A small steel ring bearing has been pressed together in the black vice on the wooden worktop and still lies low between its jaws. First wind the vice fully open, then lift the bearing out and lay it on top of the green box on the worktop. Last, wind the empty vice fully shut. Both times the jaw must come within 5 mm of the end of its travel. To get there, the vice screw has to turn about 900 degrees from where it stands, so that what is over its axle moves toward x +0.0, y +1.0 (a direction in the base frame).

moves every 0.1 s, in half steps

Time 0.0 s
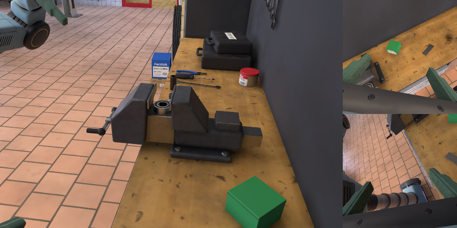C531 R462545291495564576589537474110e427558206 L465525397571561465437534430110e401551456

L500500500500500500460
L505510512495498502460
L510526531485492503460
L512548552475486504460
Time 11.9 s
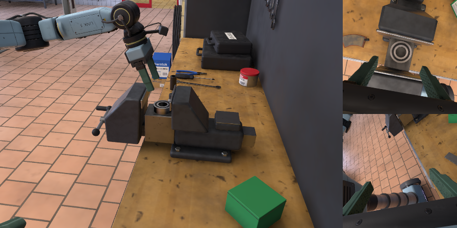C531 R462545292495564576589537474110e427558206 L494589448536593496488500401082e402554455

hold
hold
L512526495
L523552492
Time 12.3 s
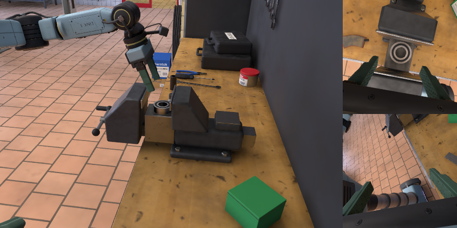C531 R462545291495564576589537474110e427558206 L495591448536593496488500401082e402554455

L529566493
L528568495
L523562496
L518548496
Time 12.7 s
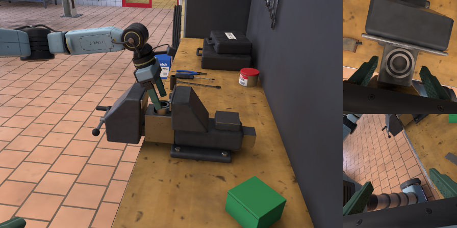C531 R462545291495564576589537474110e427558206 L501605447536593495488499401082e407563451

L510526499502500501500
hold
hold
L500500500500500500460
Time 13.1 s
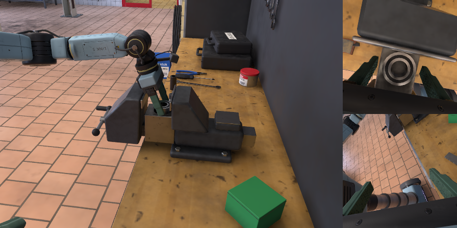C531 R462545291495564576589537474110e427558206 L502608446535594496488500401082e408565450

L500500500500500500460
L500500500500500500460
L500500500500500500460
L500500500500500500490
L500500500500500500490
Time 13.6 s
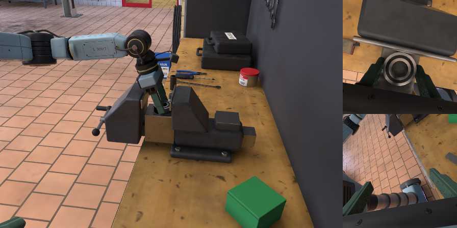C531 R462545291495564576589537474110e427558206 L502608446535594496488500401060e408565450

L500500500500500500490
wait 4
L493484501
L488466500
L490442497
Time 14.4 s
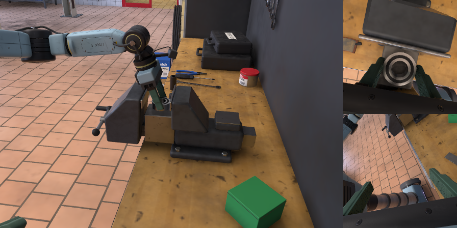C531 R462545292495564576589537474110e427558206 L501604446535594496488500401060e407563451

L494426490
L500414488
L503414481
L519420465499500497500
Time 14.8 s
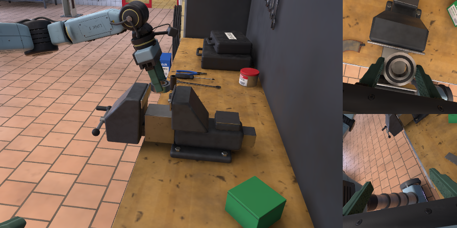C531 R462545292495564576589537474110e427558206 L501586443535593496488500401060e409557452

L536432447498498495500
L559454427499498493500
L572472414499498493500
L579486407500496491500
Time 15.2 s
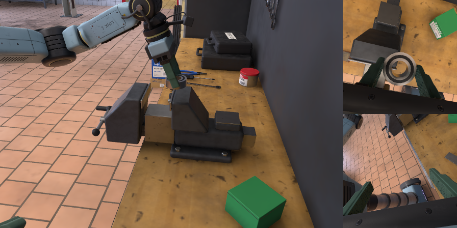C531 R462545292495564576589537474110e427558206 L514578427540592496490500400060e424561444

L577496406500496491500
L575510409500498491500
L574524411499498490500e558524432
L573540413499496490500
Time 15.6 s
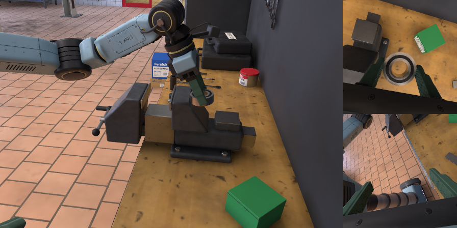C531 R462545291495564576589537474110e427558206 L530581407545589497493500400060e440565429

L570550415500496491500
L567558420500498491500
L563564423498498492500
L562568425498498492500
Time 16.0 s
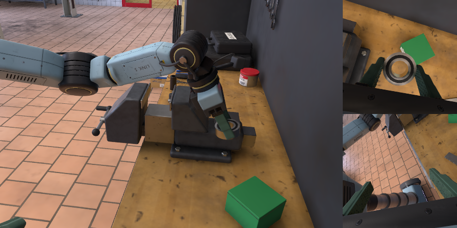C531 R462545291495564576589537474110e427558206 L545594390550587497495500400060e449569414

L561568426500498491500
L556570432499498493500
L548570442499498493500
L535570458500498496500
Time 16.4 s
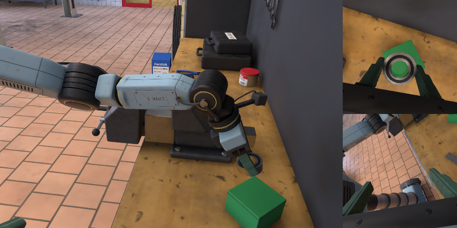C531 R462545291495564576589537474110e427558206 L557609376554584498496500400060e455570398

L522566473
L514558487
L507550495
L501530498
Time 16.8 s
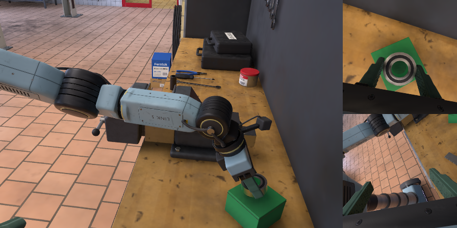C531 R462545291495564576589537474110e427558206 L560621373554584498497500400060e457570389

L498510499
hold
L499500502
L499500502501500498505
L500504500
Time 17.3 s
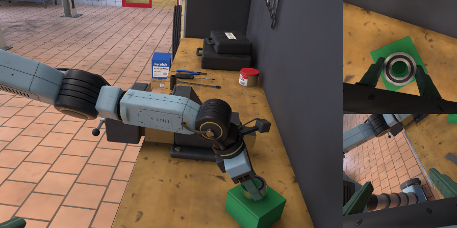C531 R462545291495564576589537474110e427558206 L560621373554584499496500400060e457571389

L500508500
L501510498498500499500
L500510500
L499510502
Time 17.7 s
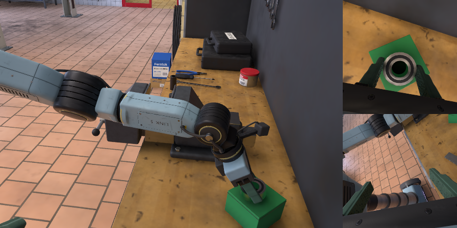C531 R462545291495564576589537474110e427558206 L560623373555584498497500400060e456571388

L499510502
L500512500
L500512500
L500498500
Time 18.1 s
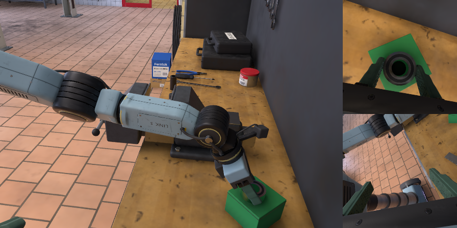C531 R462545291495564576589537474110e427558206 L560625373555583498496500400060e456571387

hold
L500498500
hold
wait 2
L500500500500500500519
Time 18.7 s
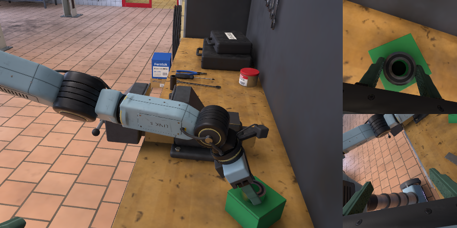C531 R462545291495564576589537474110e427558206 L560625373555584498497500400060e456572388

hold
hold
hold
L500498500
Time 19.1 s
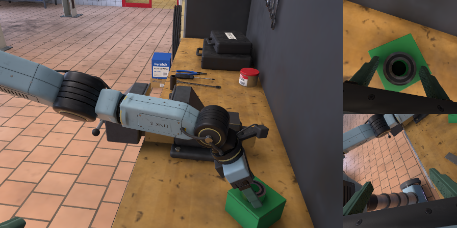C531 R462545291495564576589537474110e427558206 L560625373555584498497500400079e456571387

L490478501
L476454503e487506557
L454436513496500500500
L438426525491500500500
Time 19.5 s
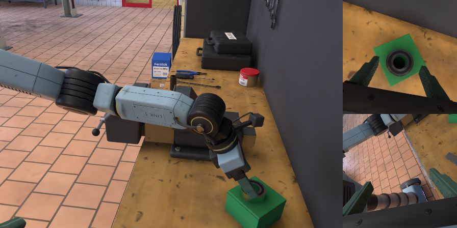C531 R462545291495564576589537474110e427558206 L554616374555583497497499400079e453573399

L428426543483500498500
L422434555478502495495
L419438565475502495500
L419438565475502495495
